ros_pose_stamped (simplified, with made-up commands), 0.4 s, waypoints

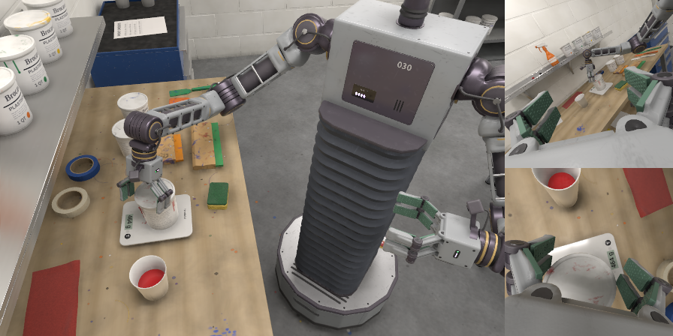R 657 -415 144, 33 9 -94, 24 -97 0, 109. L 485 181 364, 16 -98 -7, -97 -14 -22, 112. Camera 976 205 933, -56 -42 -72, -59 80 0
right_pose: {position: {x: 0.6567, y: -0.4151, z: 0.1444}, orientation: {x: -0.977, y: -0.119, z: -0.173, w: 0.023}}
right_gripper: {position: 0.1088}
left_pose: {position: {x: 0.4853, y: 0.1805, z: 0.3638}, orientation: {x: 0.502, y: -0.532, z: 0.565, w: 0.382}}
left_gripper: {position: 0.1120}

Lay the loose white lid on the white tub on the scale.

right_pose: {position: {x: 0.6563, y: -0.4148, z: 0.1376}, orientation: {x: -0.977, y: -0.119, z: -0.174, w: 0.022}}
right_gripper: {position: 0.1030}
left_pose: {position: {x: 0.4851, y: 0.1806, z: 0.3639}, orientation: {x: 0.502, y: -0.532, z: 0.565, w: 0.381}}
